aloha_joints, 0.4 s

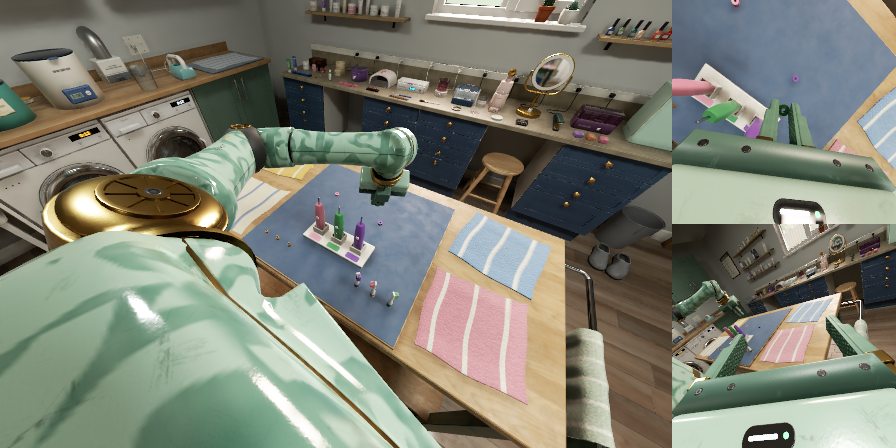R joints -35 26 40 125 -76 69 -82, 311 -329 247, 70 71 -4, 69 -69 -23, 110. L joints 64 57 -67 110 93 -115 -51, 476 335 177, 26 23 -94, 67 -74 0, 15. Torso joints 427. Base. Camera 89 60 602, 43 50 -75, 76 -65 0
[1.113, 0.993, -1.162, 1.928, 1.615, -2.012, -0.894, 0.13, -0.617, 0.461, 0.690, 2.189, -1.325, 1.209, -1.426, 1.00, 0.427, 0.000, 0.000, 0.000]

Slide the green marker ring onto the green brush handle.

[1.049, 1.326, -1.094, 2.248, 1.672, -1.885, -1.076, 0.00, -0.616, 0.462, 0.690, 2.188, -1.326, 1.207, -1.424, 1.00, 0.427, 0.000, 0.000, 0.000]
